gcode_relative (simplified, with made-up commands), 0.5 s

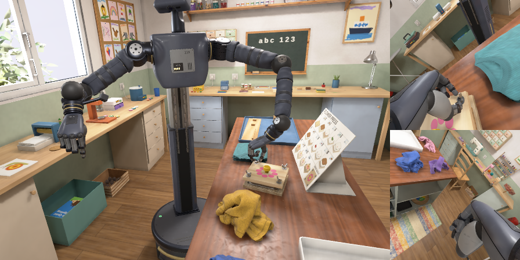R 579 -446 293, 0 0 -100, 100 0 0, 0, tips 21 44 80, 17 48 125, 6 43 74, -10 40 66, -22 39 60. L 408 281 77, 0 0 -100, 47 88 0, 8, tips 13 -30 124, 15 -63 125, 6 -43 75, -10 -40 66, -21 -39 59. Base. Camera 1393 -238 629, -92 20 -34, 23 97 -5

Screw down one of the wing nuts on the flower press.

T2 G91 G1 X1.9 Y-0.5 Z17.7 A0.0 B-0.1 C60.7 S4.3
T2 M100 (thumb) 2.2 -5.1 -0.5
T2 M100 (index) 1.3 2.6 0.1
